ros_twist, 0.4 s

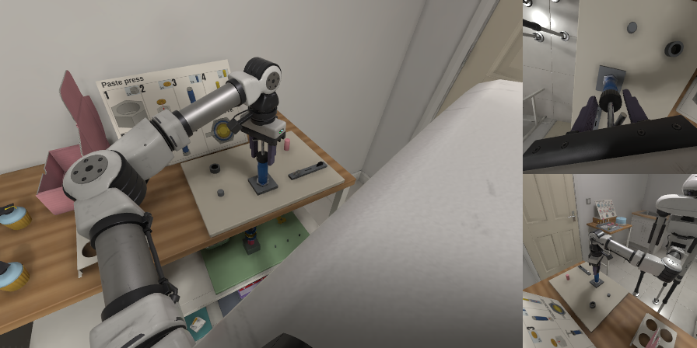R 604 -423 988, 0 -1 -100, 99 15 0, 46. Camera 229 -57 1410, 53 -51 -68, -69 -72 0

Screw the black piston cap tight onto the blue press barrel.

twist: {linear: {x: 0.000, y: 0.000, z: 0.000}, angular: {x: 0.01, y: 0.02, z: 1.45}}
gripper: {position: 0.067}
